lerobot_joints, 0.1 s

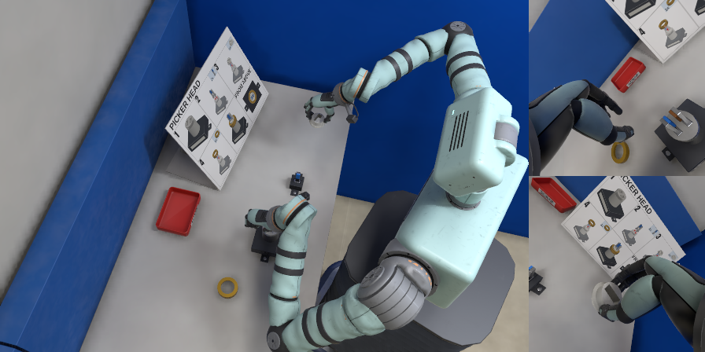R joints 58 75 -63 129 68 -74 84, 439 -208 211, 0 0 -100, 97 24 0, 31, tips 13 18 104, 18 62 105, 3 60 105. L joints 26 32 -33 133 67 -146 121, 395 167 176, 0 0 -100, -96 -27 0, 13, tips 13 -21 104, 13 -57 105, 5 -37 63. Torso joints 305. Base. Camera 117 615 1397, 25 -42 -87, -83 -56 3
{"right_j1.pos": 58.1, "right_j2.pos": 74.8, "right_j3.pos": -62.6, "right_j4.pos": 129.2, "right_j5.pos": 67.8, "right_j6.pos": -73.7, "right_j7.pos": 83.7, "right_grip.pos": 38, "right_thumb_x.pos": 12.6, "right_thumb_y.pos": 17.5, "right_thumb_z.pos": 104.2, "right_index_x.pos": 17.5, "right_index_y.pos": 61.8, "right_index_z.pos": 105.4, "right_middle_x.pos": 3.3, "right_middle_y.pos": 60.4, "right_middle_z.pos": 105.0, "left_j1.pos": 26.3, "left_j2.pos": 31.6, "left_j3.pos": -32.9, "left_j4.pos": 133.3, "left_j5.pos": 67.3, "left_j6.pos": -146.3, "left_j7.pos": 121.3, "left_grip.pos": 16, "left_thumb_x.pos": 12.9, "left_thumb_y.pos": -21.4, "left_thumb_z.pos": 104.3, "left_index_x.pos": 12.9, "left_index_y.pos": -57.3, "left_index_z.pos": 105.0, "left_middle_x.pos": 5.2, "left_middle_y.pos": -36.7, "left_middle_z.pos": 62.6, "t1.pos": 304.9, "forward.pos": 0.0, "left.pos": 0.0, "turn_left.pos": 0.0}

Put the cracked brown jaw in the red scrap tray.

{"right_j1.pos": 55.7, "right_j2.pos": 81.6, "right_j3.pos": -61.0, "right_j4.pos": 127.3, "right_j5.pos": 69.2, "right_j6.pos": -67.3, "right_j7.pos": 78.4, "right_grip.pos": 20, "right_thumb_x.pos": 14.0, "right_thumb_y.pos": 35.9, "right_thumb_z.pos": 100.1, "right_index_x.pos": 16.8, "right_index_y.pos": 50.2, "right_index_z.pos": 103.2, "right_middle_x.pos": 3.6, "right_middle_y.pos": 55.3, "right_middle_z.pos": 103.7, "left_j1.pos": 26.1, "left_j2.pos": 17.5, "left_j3.pos": -34.7, "left_j4.pos": 129.1, "left_j5.pos": 66.6, "left_j6.pos": -161.7, "left_j7.pos": 130.0, "left_grip.pos": 16, "left_thumb_x.pos": 12.7, "left_thumb_y.pos": -20.4, "left_thumb_z.pos": 104.5, "left_index_x.pos": 13.1, "left_index_y.pos": -57.1, "left_index_z.pos": 105.2, "left_middle_x.pos": 5.1, "left_middle_y.pos": -36.7, "left_middle_z.pos": 63.0, "t1.pos": 305.0, "forward.pos": 0.0, "left.pos": 0.0, "turn_left.pos": 0.0}
